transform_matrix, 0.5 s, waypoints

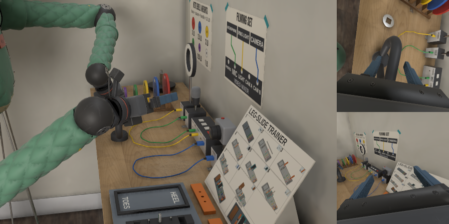R 563 -586 372, 83 56 -7, 55 -77 31, 110. L 570 64 121, 40 34 -85, 91 -17 37, 62. Base. Camera 292 -1665 738, 26 91 -34, 96 -28 -1
right matrix: -0.119 0.551 0.826 0.563 0.301 -0.773 0.559 -0.586 0.946 0.315 -0.074 0.372; gripper: 0.110
left matrix: 0.016 0.914 0.405 0.570 0.926 -0.166 0.338 0.064 0.376 0.370 -0.850 0.121; gripper: 0.062
base: 0.000 0.000 0.000

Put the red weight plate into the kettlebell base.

right matrix: -0.119 0.551 0.826 0.563 0.299 -0.773 0.559 -0.586 0.947 0.313 -0.073 0.372
left matrix: 0.021 0.917 0.397 0.554 0.928 -0.165 0.333 0.051 0.371 0.362 -0.855 0.195; gripper: 0.036
